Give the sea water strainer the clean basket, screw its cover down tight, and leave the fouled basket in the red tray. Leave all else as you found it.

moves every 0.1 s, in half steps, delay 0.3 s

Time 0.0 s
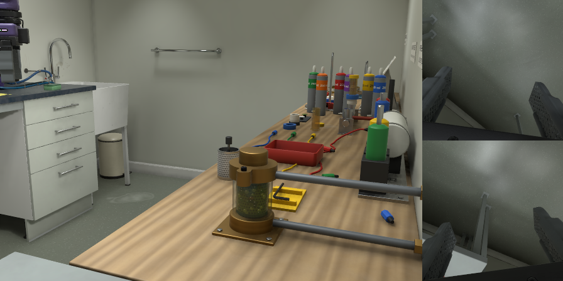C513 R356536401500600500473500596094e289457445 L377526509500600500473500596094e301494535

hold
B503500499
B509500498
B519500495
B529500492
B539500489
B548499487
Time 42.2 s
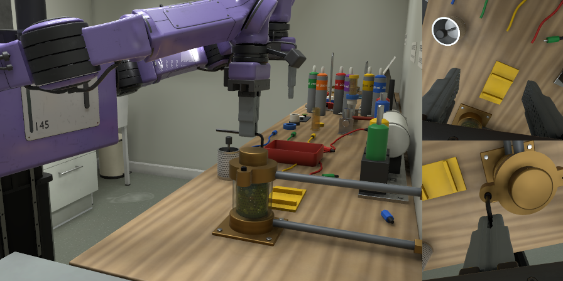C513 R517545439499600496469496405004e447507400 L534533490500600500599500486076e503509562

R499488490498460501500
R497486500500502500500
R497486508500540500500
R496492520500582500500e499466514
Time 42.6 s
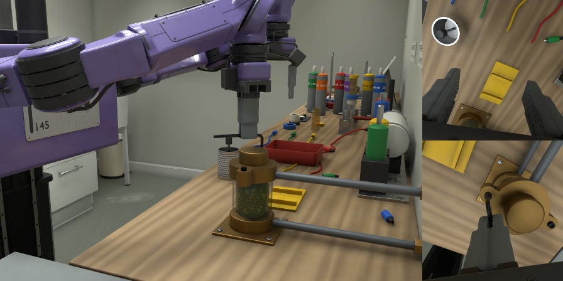C513 R517545435501600496529495404004e447514396 L534533490500600500599500486076e503509562

R500496527500616500500e498456523
R506500534500640500500e502454536
R512500535500652500500e504458544
R518500532500658500500
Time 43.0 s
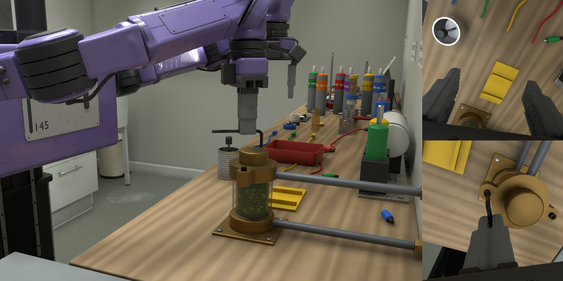C513 R516543436500600495509495401004e447511397 L534533490500600501599500486076e503509561

R522498528500660500500
R530498522500660500500
R534498515500660497500e507480560
R536498508500660497500e507492557
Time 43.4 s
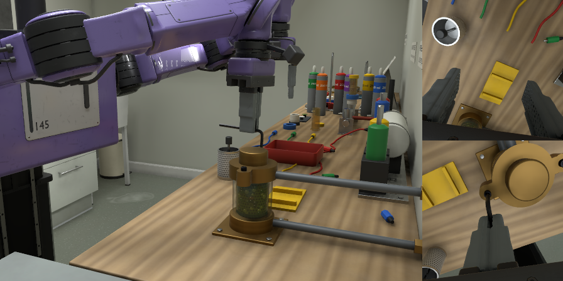C513 R518543442496600497437495423004e448505403 L534533490500600500599500486076e503509562

R538498501499660498500e506504559
R536498493500660500500e506506556
R535500485500660500500e505512549
R530500479500660500500
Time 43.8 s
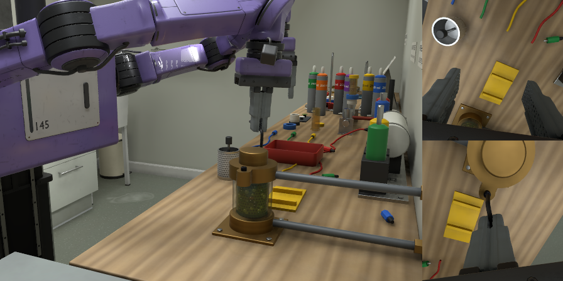C513 R523543444495600500400495495004e448501412 L534533490500600500599500486076e503509562

R526498475500660500500
R519498467500660500500
R512498465500660500500
R505498464500660500500
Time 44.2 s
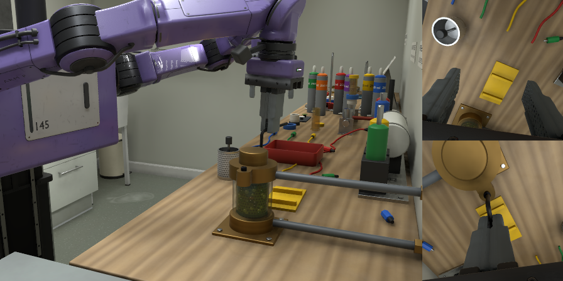C513 R528543442497600504429495570004e449502420 L534533490500600500599500486076e503509562

R498500462500660500500e481460448
R490500464500660500500e475452444
R483500465500660500500e471446448
R475500471500660500500e466440458
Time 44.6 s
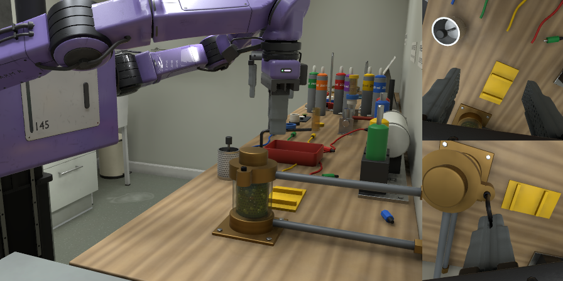C513 R530543437500600505503495600004e449500418 L534533490500600500599500486076e503509562

R471500475500660500500e464440471
R464500483500660500500
R464500489500654500500
R469500495500630500500
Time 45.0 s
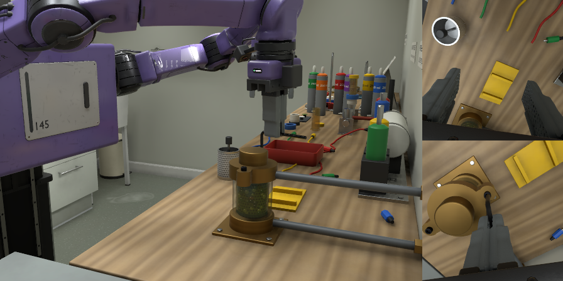C513 R528543432504600503576495565004e445493410 L534533490500600500599500486076e503509562

R476502497500598500500
R486504499500560500500
R492506499500532500500
R497508500
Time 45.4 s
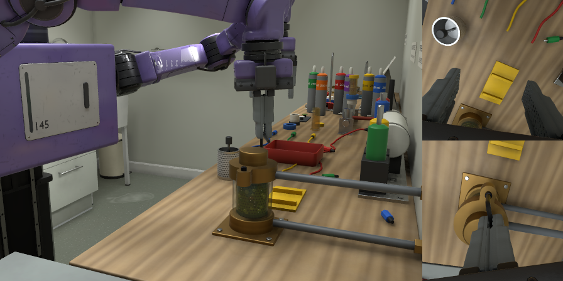C513 R523543430505600499600495495004e440484409 L534533490500600500599500486076e503509562

R498508501
R498508501
hold
hold
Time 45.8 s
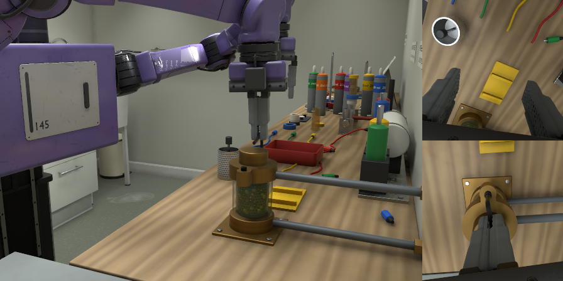C513 R522544430505600498597495475004e438481411 L534533490500600500599500486076e503509562

hold
R507502499500466500500e509516486
R517500498500430500500
R527500500500388500500
R534500505501360502500
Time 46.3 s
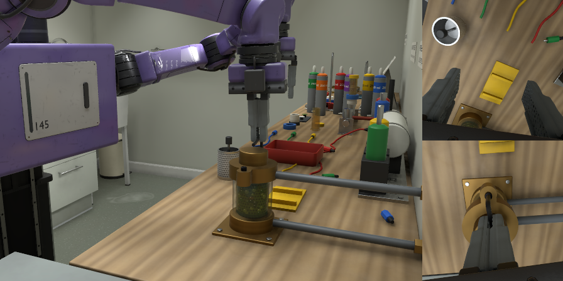C513 R521545430505600498597495475004e438481411 L534533490500600500599500486076e503509562

R536500514502344499500
R534500521502338499500e536568511
R528500529502334499500e535566522
R522500534502334499500e535564534
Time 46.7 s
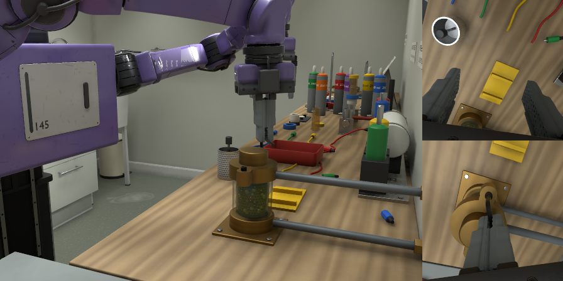C513 R524545430504600500598496519004e441486409 L534533490500600501599500486076e503509562

R514502538503332500500
R506502540503332500500
R496502541503332500500
R489502539502332499500
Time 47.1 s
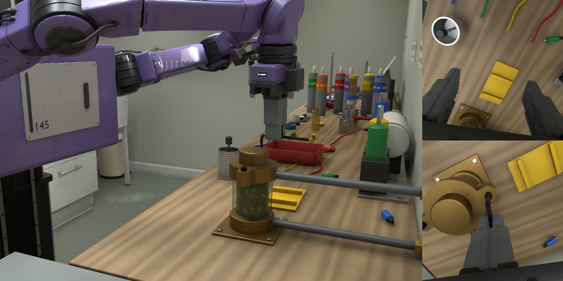C513 R529545433503600503550496586004e446496412 L534533490500600501599500486076e503509562

R481502536500332500500
R474502534500332500500e502506493
R467502526501332502500
R463502519501332502500
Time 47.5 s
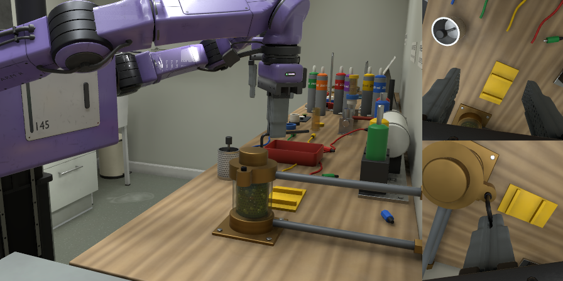C513 R530545439499600504467496594004e449501418 L534533490500600500599500486076e503509562

R461500510501332502500
R459500501501332502500e494506439
R459500493501334502500e496516435
R463500485500334503500e494524436
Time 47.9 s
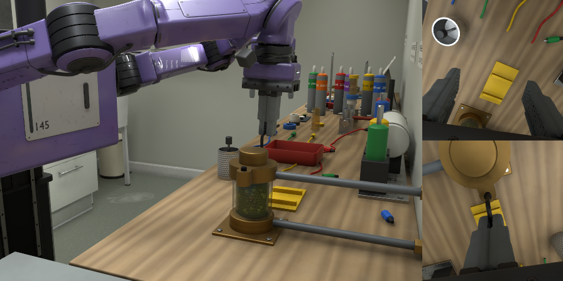C513 R526545443496600501407496536004e449502416 L534533490500600500599500486076e503509562

R467500478501334502500e496534437
R472500471500332503500e494536444
R478500466500334503500e495546449
R487500464498336501500e497550457
